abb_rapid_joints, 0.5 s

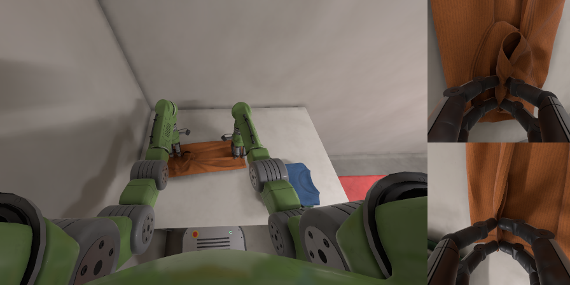R joints -5 8 52 30 59 -144 55, 476 -151 32, -37 0 -93, 92 14 -37, 0, tips 19 -9 144, 18 7 144, -18 7 143, -18 -8 144. L joints -2 18 34 41 116 153 126, 501 177 39, -38 0 -93, -92 -14 37, 0, tips 19 10 145, 18 -6 143, -18 -8 144, -18 8 145. Torso joints 723. Base. Head -3 58. Camera 103 -3 775, 53 -3 -85, -5 -100 0
T_ROB_R: MoveAbsJ [-5.5,7.6,51.6,29.9,59.3,-144.0,54.6], vmax, fine, tool0;
T_ROB_R: g_MoveTo 0.0;
T_ROB_R: Set_thumb [18.5,-8.9,144.4];
T_ROB_R: Set_index [18.4,6.9,143.7];
T_ROB_R: Set_middle [-18.4,7.4,143.4];
T_ROB_R: Set_ring [-18.4,-8.1,144.3];
T_ROB_L: MoveAbsJ [-2.2,18.2,33.8,40.7,116.3,153.3,126.0], vmax, fine, tool0;
T_ROB_L: g_MoveTo 0.1;
T_ROB_L: Set_thumb [18.5,10.1,145.3];
T_ROB_L: Set_index [18.4,-6.0,143.2];
T_ROB_L: Set_middle [-18.4,-7.8,144.4];
T_ROB_L: Set_ring [-18.4,8.0,144.6];
Set_torso [722.9];
Set_base [0.0,0.0,0.0];
Set_head [-2.9,57.9];

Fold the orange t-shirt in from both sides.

T_ROB_R: MoveAbsJ [-5.7,3.9,52.2,35.8,56.4,-140.7,52.3], vmax, fine, tool0;
T_ROB_R: Set_thumb [18.5,-13.0,145.6];
T_ROB_R: Set_index [18.4,11.5,144.9];
T_ROB_R: Set_middle [-18.4,11.5,145.0];
T_ROB_R: Set_ring [-18.4,-11.7,144.9];
T_ROB_L: MoveAbsJ [-2.3,15.7,32.9,47.3,118.9,149.9,128.9], vmax, fine, tool0;
T_ROB_L: g_MoveTo 0.0;
T_ROB_L: Set_thumb [18.5,13.3,145.5];
T_ROB_L: Set_index [18.4,-11.7,145.0];
T_ROB_L: Set_middle [-18.4,-11.4,145.0];
T_ROB_L: Set_ring [-18.4,11.6,145.2];
Set_base [-0.1,0.0,0.0];
